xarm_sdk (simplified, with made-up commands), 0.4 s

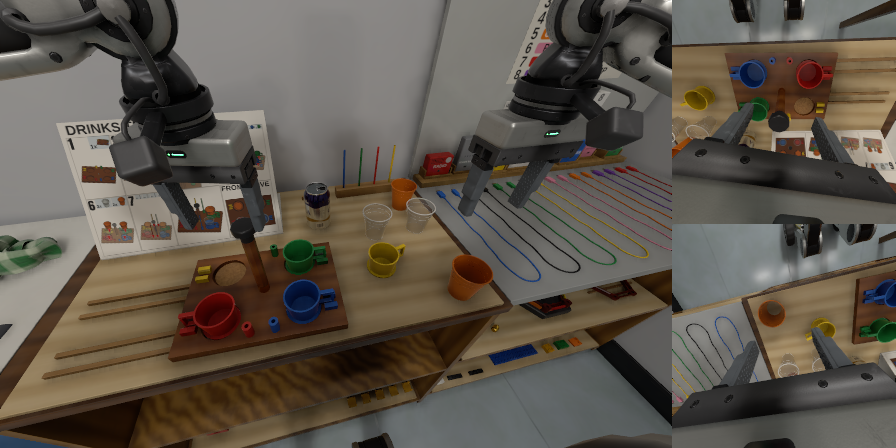R 345 -300 242, 0 0 -100, 0 100 0, 75. L 389 73 242, 6 -1 -100, 26 97 0, 82. Base. Head -13 41. Camera 122 -18 445, 73 -16 -66, -22 -98 0
right.set_servo_cartesian([344.7, -299.8, 242.4, -179.9, -0.2, 179.9])
right.set_gripper_position(576)
left.set_servo_cartesian([388.7, 72.6, 242.4, 179.9, 3.6, 165.0])
left.set_gripper_position(634)
base.move(0.0, 0.0, 0.0)
head.move(-12.7, 41.3)

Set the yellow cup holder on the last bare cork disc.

right.set_servo_cartesian([344.7, -299.9, 242.1, -179.9, -0.2, 179.9])
left.set_servo_cartesian([410.5, -35.9, 242.3, 180.2, 6.7, 155.3])
